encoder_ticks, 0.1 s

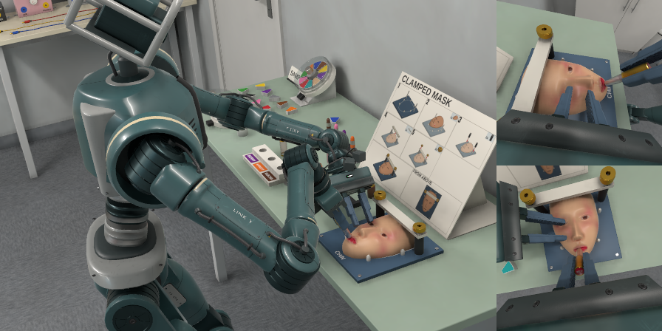R joints 48 30 -67 116 -146 92 59, 440 -71 101, 42 8 -90, 21 -98 1, 15. L joints 51 25 -68 80 -93 50 -48, 506 -22 62, 9 -72 -68, -99 -11 -2, 26. Torso joints 435. Base. Camera 64 -1430 1024, 11 87 -47, 98 -18 -11
2591,2388,1281,3370,388,3090,2724,15,2623,2330,1279,2954,990,2617,1497,26,435,0,0,2048

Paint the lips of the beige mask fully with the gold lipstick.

2589,2401,1285,3369,393,3080,2715,0,2622,2326,1277,2946,989,2619,1495,26,435,0,0,2048
